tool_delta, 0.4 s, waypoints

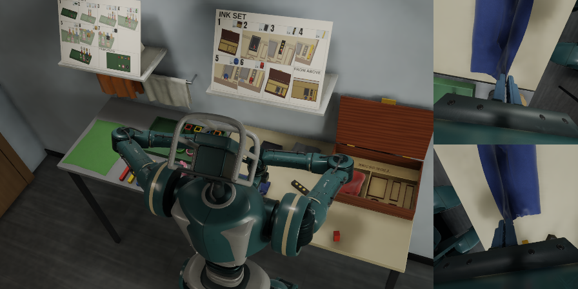R -50 1434 999, -6 100 0, 44 3 90, 2. L -229 1433 1080, 3 100 -4, -40 -2 -92, 6. Base. Camera 1512, -11 75 65, 99 15 0

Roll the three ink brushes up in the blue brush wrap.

R502523475504501497502 L500480477496500500499 B500500500
